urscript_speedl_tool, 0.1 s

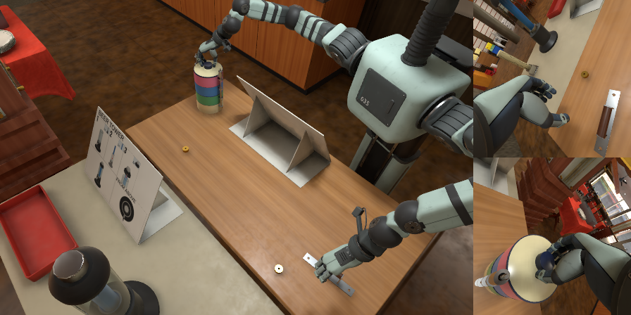R -104 750 1120, -1 100 0, -99 -1 15, 36, tips 12 13 105, 18 62 106, 3 60 105, -10 55 102. L 267 809 292, 9 99 4, 94 -10 33, 45, tips 13 -11 104, 18 -68 105, 3 -69 105, -11 -69 102. Base. Camera 979, 2 77 63, 100 -2 0

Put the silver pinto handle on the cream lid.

speedl(in_tool([0.022, -0.006, -0.063, 0.01, 0.00, -0.09]), a=5) # right
rq_move(87) # right
set_thumb([0.000, -0.027, 0.000]) # right
set_index([0.000, 0.029, 0.000]) # right
set_middle([0.000, 0.036, 0.000]) # right
set_ring([0.000, 0.052, 0.000]) # right
speedl(in_tool([0.016, 0.055, 0.084, -0.20, 0.08, -0.66]), a=5) # left
rq_move(112) # left
set_thumb([0.000, 0.000, 0.000]) # left
set_index([0.000, 0.000, 0.000]) # left
set_middle([0.000, 0.000, 0.000]) # left
set_ring([0.000, 0.000, 0.000]) # left
set_base([0.000, 0.000, 0.00])
